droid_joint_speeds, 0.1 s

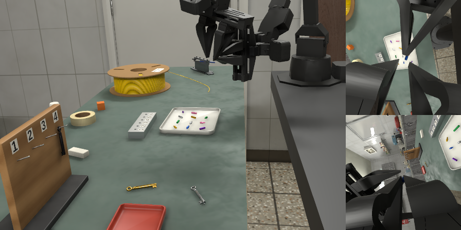R joints 58 14 127 2 -51 -91, 340 -27 152, 55 84 0, -1 0 -100, 3. L joints 61 34 50 -7 85 118, 355 -1 164, 21 -12 -97, -82 52 -24, 18. Camera 291 817 311, 18 -93 -33, -98 -17 -6

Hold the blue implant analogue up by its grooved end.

[0.00, -0.40, 0.57, -0.01, -0.20, 0.00, 1.00, -0.26, 0.00, 0.24, 0.16, -0.16, 0.04, 0.72]
